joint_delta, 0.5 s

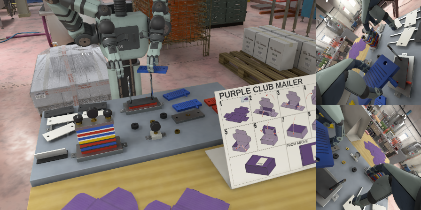R joints 148 23 59 129 59 0 11, 437 -93 206, 0 2 -100, 100 2 0, 69, tips 12 -2 104, 20 80 105, 5 80 105, -8 34 55. L joints 170 -1 19 131 -3 -4 -10, 422 65 199, -1 2 -100, -88 48 2, 52, tips 13 -6 104, 20 -71 105, 5 -71 105, -8 -36 48. Torso joints 668. Base. Camera 1526 -210 648, -84 22 -49, 28 96 -4

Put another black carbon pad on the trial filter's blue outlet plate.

R470758343504452609198500t500500500i500500500m500500500r500500500 L469413742436793450900485t501482498i499508499m500509498r500501501 B500500500
